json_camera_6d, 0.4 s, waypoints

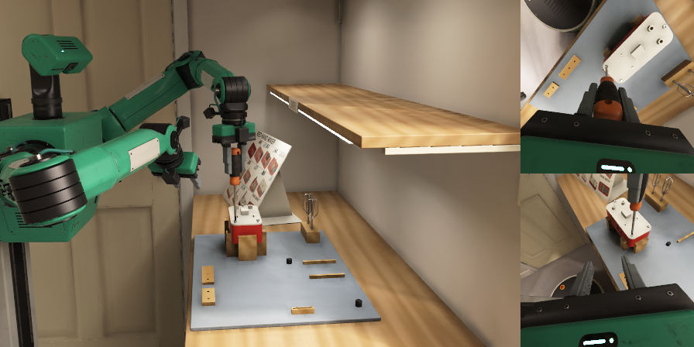R -182 24 1439, 20 47 86, 96 6 -26, 46. L -68 -14 1552, 1 98 22, 77 -15 62, 33. Base. Camera 577, -1 -98 -21
{"right": {"position": [-0.182, 0.024, 1.439], "rotation": [0.170, -0.880, 0.443, 0.964, 0.055, -0.260], "gripper": 0.046}, "left": {"position": [-0.068, -0.014, 1.552], "rotation": [-0.636, -0.164, 0.754, 0.772, -0.147, 0.619], "gripper": 0.033}, "base": [0.000, 0.000, 0.000]}

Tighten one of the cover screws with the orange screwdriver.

{"right": {"position": [-0.182, 0.024, 1.439], "rotation": [0.170, -0.880, 0.443, 0.964, 0.055, -0.260], "gripper": 0.046}, "left": {"position": [-0.067, -0.011, 1.551], "rotation": [0.283, -0.208, 0.936, 0.959, 0.054, -0.278], "gripper": 0.023}, "base": [0.000, 0.000, 0.000]}
